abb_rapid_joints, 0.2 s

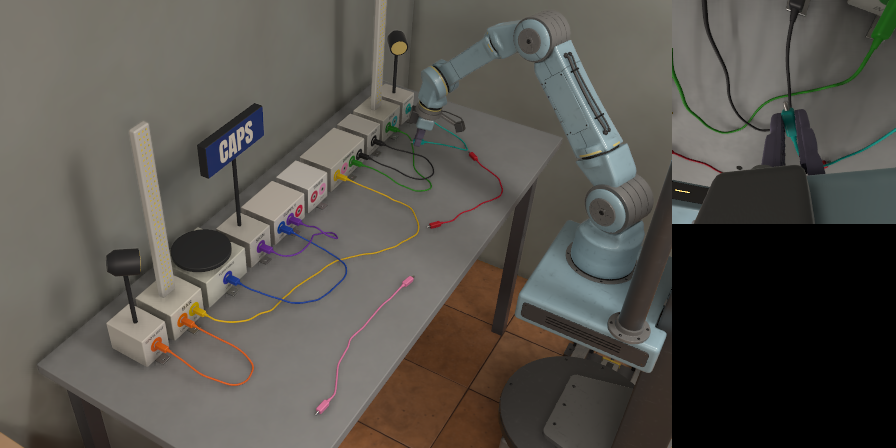R joints 19 39 8 98 -6 40 -55, 616 -109 76, 19 9 -98, 47 -88 1, 12. Torso joints 465. Base. Camera -159 1543 1286, 41 -65 -64, -84 -54 1
MoveAbsJ [19.2,38.7,8.1,97.6,-5.7,40.2,-55.4], vmax, fine, tool0;
g_MoveTo 11.5;
Set_torso [464.9];
Set_base [0.0,0.0,0.0];

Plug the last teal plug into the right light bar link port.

MoveAbsJ [18.7,39.9,5.0,94.9,-3.5,39.9,-49.2], vmax, fine, tool0;
g_MoveTo 0.0;
